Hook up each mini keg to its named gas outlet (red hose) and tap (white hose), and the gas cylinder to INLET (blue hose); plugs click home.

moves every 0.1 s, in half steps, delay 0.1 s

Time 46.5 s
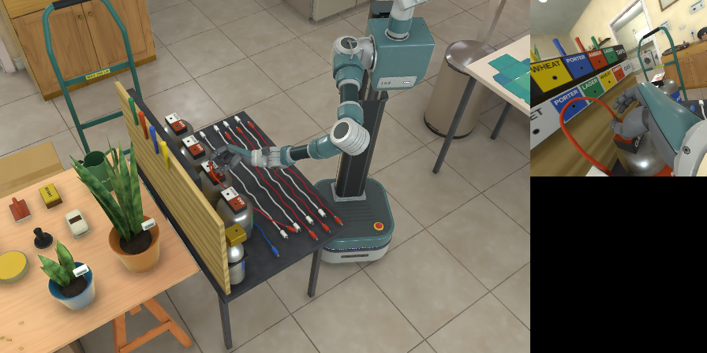C550 R461853547420533449440467573021t515529624i524565626m506565626r490540566l478539559e572796531

Ri500494500m500494500
Rt500504500i500494500m500494500
Rt500504500i500494500m500494500
Rt499500500i500493499m500494499
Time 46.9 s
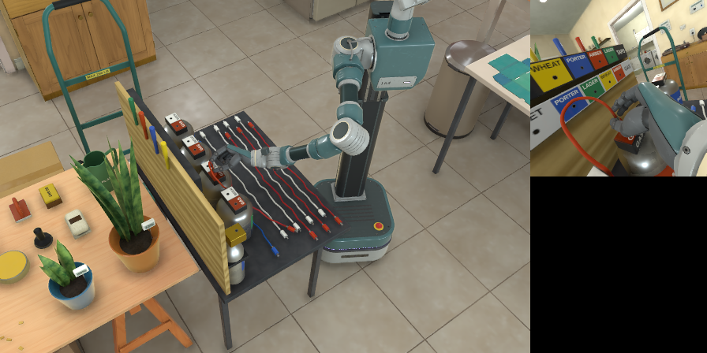C550 R461853546420533449440467573010t515533624i524559626m506557626r490540566l478539559e572796531

R502500502t500499500i500492499m500494500
R500502502i499492499m500494500
R502506502i499492498m500500499
Rt500509498i498494498m500496498
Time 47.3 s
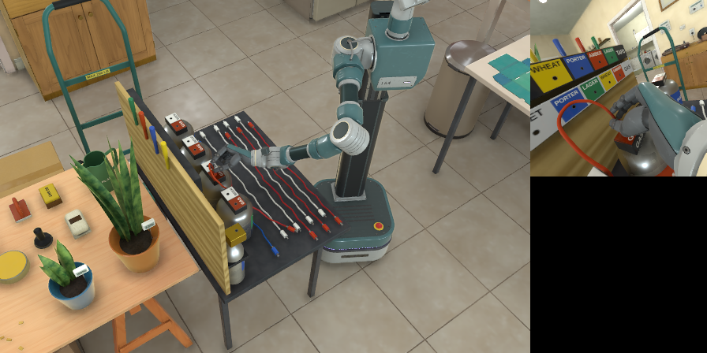C550 R461853547420532449440467573006t516531625i525553627m506551626r490540566l478539559e572796531

R502508500t501519494i497490496m499492495r500501498l501500498
R502510500t502528490i495486494m498487494r500500497
Rt502528488i495484493m498486492r500500497l501500497
Rt502527489r500500497
